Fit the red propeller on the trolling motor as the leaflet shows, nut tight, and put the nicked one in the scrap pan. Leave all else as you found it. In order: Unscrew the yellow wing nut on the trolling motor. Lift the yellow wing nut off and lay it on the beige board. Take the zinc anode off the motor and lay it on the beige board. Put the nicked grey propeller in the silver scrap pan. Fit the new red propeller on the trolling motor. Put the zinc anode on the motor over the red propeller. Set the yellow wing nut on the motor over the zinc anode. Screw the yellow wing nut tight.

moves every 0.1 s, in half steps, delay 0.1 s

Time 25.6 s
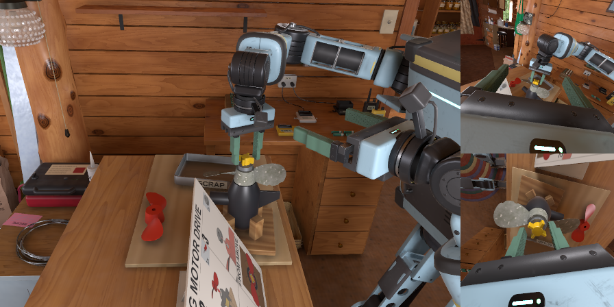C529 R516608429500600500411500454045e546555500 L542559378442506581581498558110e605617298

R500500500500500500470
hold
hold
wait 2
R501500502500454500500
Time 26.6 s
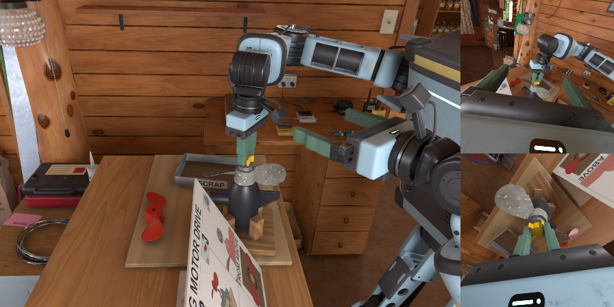C529 R515608429500600500456500410027e546557500 L542559378442506581581498558110e605617298

R501500502499388498500e500504500
R501500502500388497500
R501500502500388500500
R501500502500388500500
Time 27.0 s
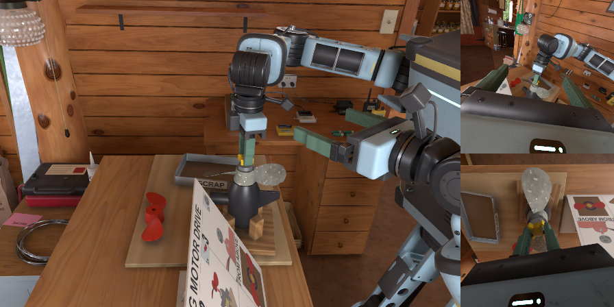C529 R515608429499600500537500407027e546557500 L542559378442506581581498558110e605616298

R501500502502388499500e499502498
R501500502502388499500
R501500502502388499500
R501500502502386499500e499502498
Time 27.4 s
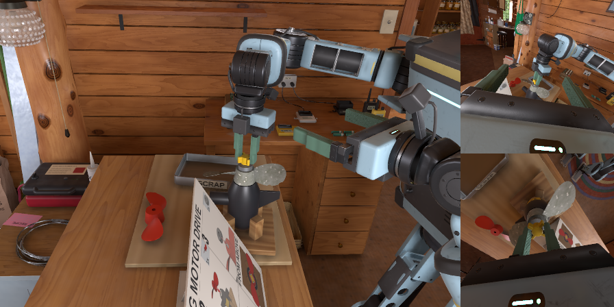C529 R515608429499600500593500464027e545559500 L542559378442506581581498558110e605617298

R501500502502386499500
R501500502502388499500
R501500502502388499500e500502497
R501500502502388499500
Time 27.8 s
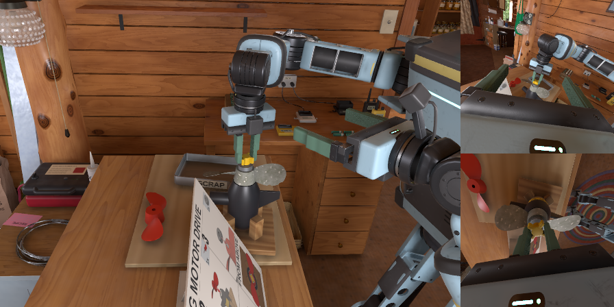C529 R515608429500600499589501545027e545560500 L542559378442506581581498558110e605617298

R501500502502388499500
R501500502502388499500e497502497
R501500502502388499500
R501500502502388499500
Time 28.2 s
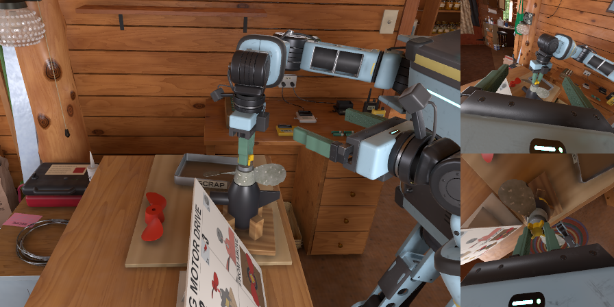C529 R515608429500600499527501596027e545561500 L542559378442506581581498558110e605617298

R501500502502392499500e500500497
R501500502503418500500
R501500502503448500519
R501500502502476499500
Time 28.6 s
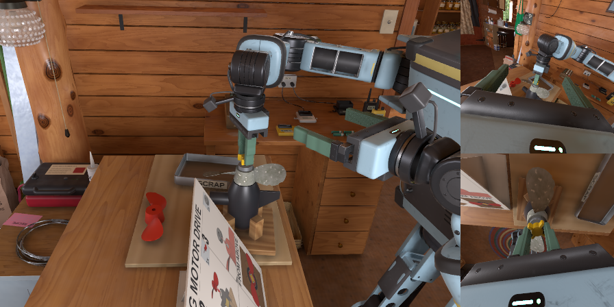C529 R515608429500600499460501592027e545561500 L542559378442506581581498558110e605616298

R500500500500492500500
hold
R500500500501508502500
R500500500501546502500
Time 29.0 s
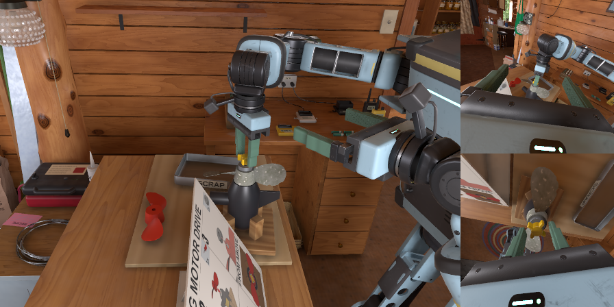C529 R516608429500600500454500589046e545562500 L542559378442506581581498558110e605616298

R500500500500588500500e499494498
R500500500500608500500
R500500500500612500500
R500500500500612500500e500494500
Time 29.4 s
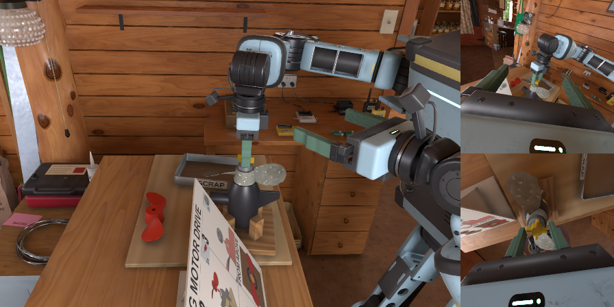C529 R516608429500600500516500599046e545561500 L542559378442506581581498558110e605617298

R500500500500612500500
R500500500501612502500
R500498500501612502500e502494499
R500500500500612500500
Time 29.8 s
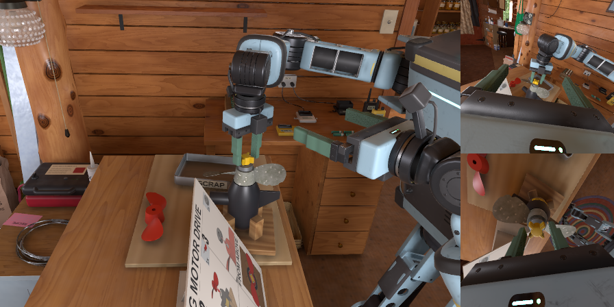C529 R516608429500600500584500555046e545560500 L542559378442506581581498558110e605617298

R499498498500612500500
R500502500500612500500e500494500
R500500500500612500500
R500500500500612500500
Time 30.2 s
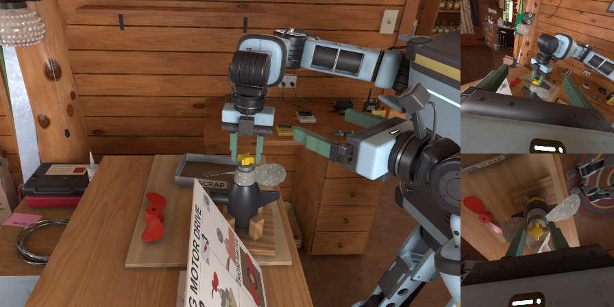C529 R515607429500600500597500475046e545559500 L542559378442506581581498558110e605617298

R500502500500612500500e500494500
R500500500500612500500
R500498500500612500500
R500498500500612500500
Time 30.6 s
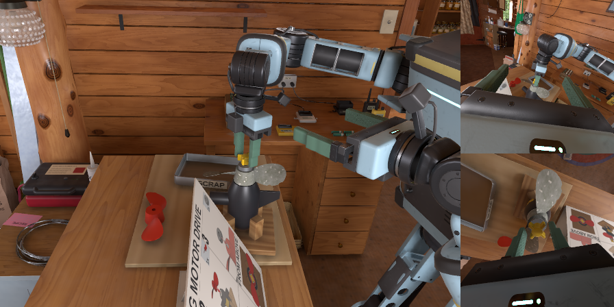C529 R516608429500600500547500412046e546558500 L542559378442506581581498558110e605617298

R500500500501612502500e501490502
R500502500501612502500
R500500500500612500500
R500500500500612500500e501492502
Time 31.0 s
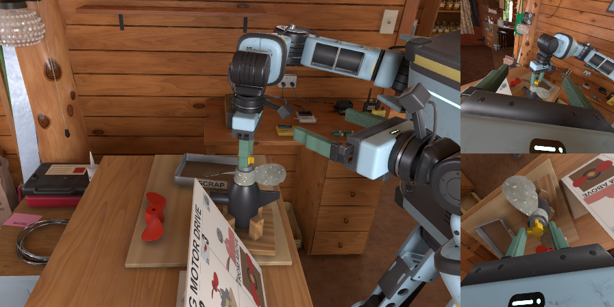C529 R516608429500600500466500406046e546557500 L542559378442506581581498558110e605617298

R500500500500608500500
R500500500500582500500
R500500500498550501500
R500500500500524500500
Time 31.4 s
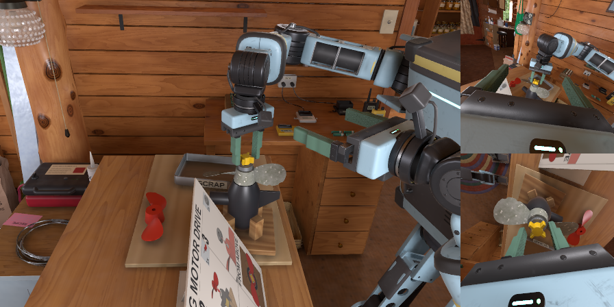C529 R516608429500600500414500448046e546556500 L542559378442506581581498558110e605617298

R500500500500508500500
hold
R500500500500500500460
R500500500500500500460
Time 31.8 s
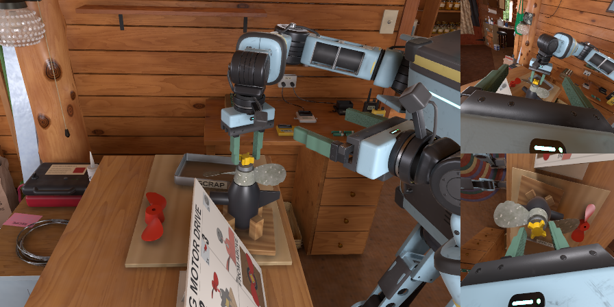C529 R515608429500600500411500454046e546556500 L542559378442506581581498558110e605617298

R500500500500500500460
hold
R501500502500492500500
R501500502500454500500
